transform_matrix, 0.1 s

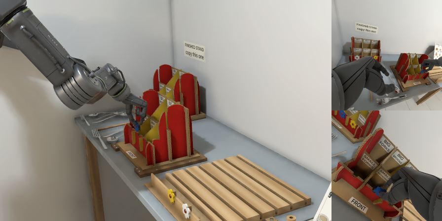R 518 -72 113, 0 -1 -100, 98 -18 0, 4, tips 13 27 104, 13 50 105, 5 38 53, -9 35 47, -18 35 42. L 481 285 222, -16 -78 -60, -98 17 4, 14, tips 13 -21 104, 13 -58 105, 6 -36 62, -8 -34 55, -18 -33 50. Base. Camera -193 -1320 612, 53 79 -31, 82 -57 -6
right matrix: 0.178 0.984 -0.002 0.518 0.984 -0.178 -0.007 -0.072 -0.008 0.000 -1.000 0.113; gripper: 0.004; thumb: 0.013 0.027 0.104; index: 0.013 0.050 0.105; middle: 0.005 0.038 0.053; ring: -0.009 0.035 0.047; little: -0.018 0.035 0.042
left matrix: -0.067 -0.985 -0.159 0.481 -0.598 0.167 -0.784 0.285 0.799 0.043 -0.600 0.222; gripper: 0.014; thumb: 0.013 -0.021 0.104; index: 0.013 -0.058 0.105; middle: 0.006 -0.036 0.062; ring: -0.008 -0.034 0.055; little: -0.018 -0.033 0.050
base: 0.000 0.000 0.000

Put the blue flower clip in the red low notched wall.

right matrix: 0.178 0.984 0.003 0.523 0.984 -0.178 -0.003 -0.064 -0.002 0.004 -1.000 0.101; gripper: 0.000; thumb: 0.014 0.039 0.100; index: 0.015 0.038 0.101; middle: 0.005 0.038 0.052; little: -0.018 0.035 0.043
left matrix: -0.068 -0.985 -0.160 0.481 -0.598 0.169 -0.783 0.285 0.798 0.042 -0.601 0.222; middle: 0.005 -0.037 0.061; little: -0.017 -0.033 0.050
